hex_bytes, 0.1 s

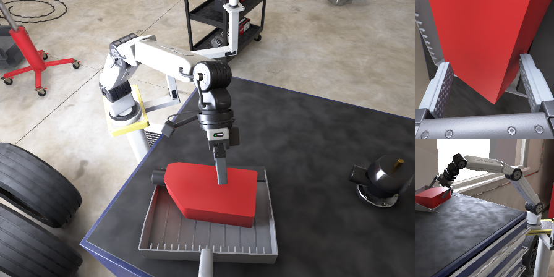R 1 469 311, 5 80 -60, -7 60 80, 68. Camera 1805, -4 76 65, 100 5 0

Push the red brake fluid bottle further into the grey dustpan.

7E17E381A8197FF800000
